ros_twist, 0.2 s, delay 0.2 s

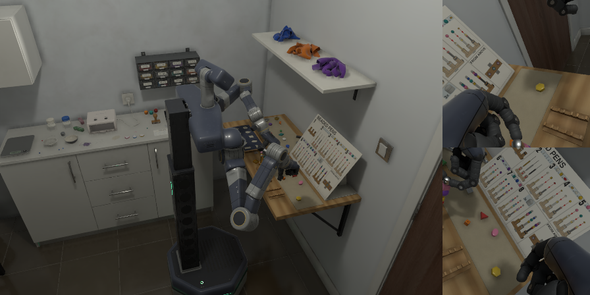R 320 -291 1066, 0 0 -100, 87 49 0, 13, tips 17 27 106, 18 66 108, 6 43 74, -10 40 66, -21 39 59. L 345 -68 1017, -16 -19 -97, -76 65 0, 1, tips 15 -34 106, 22 -56 109, 7 -44 73, -10 -41 64, -21 -40 58. Base. Camera -297 -1358 2062, 23 79 -57, 96 -28 0

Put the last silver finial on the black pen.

right_twist: {linear: {x: 0.000, y: 0.000, z: 0.000}, angular: {x: 0.00, y: 0.00, z: 0.00}}
right_gripper: {position: 0.013}
right_thumb: {thumb_x: 0.000, thumb_y: 0.000, thumb_z: 0.000}
right_index: {index_x: 0.000, index_y: 0.000, index_z: 0.000}
right_middle: {middle_x: 0.000, middle_y: 0.000, middle_z: 0.000}
right_ring: {ring_x: 0.000, ring_y: 0.000, ring_z: 0.000}
right_little: {little_x: 0.000, little_y: 0.000, little_z: 0.000}
left_twist: {linear: {x: 0.000, y: 0.000, z: 0.000}, angular: {x: 0.00, y: 0.00, z: 0.00}}
left_gripper: {position: 0.003}
left_thumb: {thumb_x: -0.005, thumb_y: 0.017, thumb_z: 0.005}
left_index: {index_x: 0.011, index_y: -0.031, index_z: 0.005}
left_middle: {middle_x: 0.000, middle_y: 0.000, middle_z: 0.000}
left_ring: {ring_x: 0.000, ring_y: 0.000, ring_z: 0.000}
left_little: {little_x: 0.000, little_y: 0.000, little_z: 0.000}
cmd_vel: {linear: {x: 0.000, y: 0.000}, angular: {z: 0.00}}
